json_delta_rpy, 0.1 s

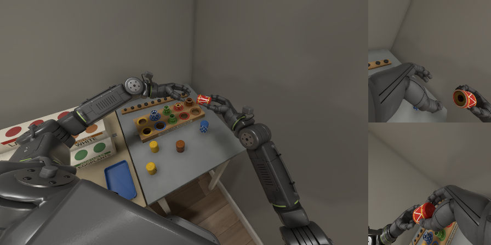R 526 98 254, 2 100 -1, 99 -2 -17, 31, tips 13 17 104, 20 60 105, 5 60 105, -9 35 47, -18 36 43. L 549 198 233, -3 -97 -26, -98 -3 22, 55, tips 13 -6 105, 20 -73 106, 6 -73 105, -8 -34 55, -18 -32 50. Base. Head 22 51. Camera 124 31 618, 59 24 -77, 37 -93 0

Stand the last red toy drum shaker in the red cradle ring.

{"right": {"grip": 0.20}, "left": {"position": {"x": -3.4, "y": -11.3, "z": 2.3}, "rotation": {"roll": -2.8, "pitch": 0.2, "yaw": 0.2}}}
